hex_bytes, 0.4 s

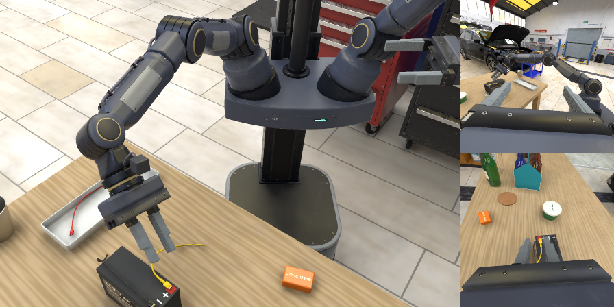R -120 622 426, 47 65 -60, -65 -20 -73, 26. L 329 425 730, -100 7 7, 7 0 100, 110. Camera 779, 0 68 74, 100 0 0

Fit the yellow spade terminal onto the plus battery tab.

8D06E95B77B6675A909518008008027FF800800000
